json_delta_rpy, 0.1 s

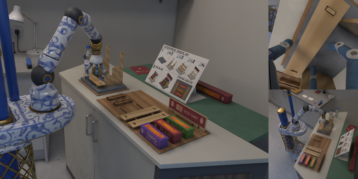R 468 228 76, 1 0 -100, 100 -1 1, 84, tips 0 -60 147, 39 23 147, -39 23 147. Base. Camera -254 -1222 675, 54 75 -39, 82 -56 6

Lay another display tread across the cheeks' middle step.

{"arm": {"position": {"x": -1.2, "y": -10.4, "z": 17.9}, "rotation": {"roll": 0.0, "pitch": -0.1, "yaw": -2.8}}}
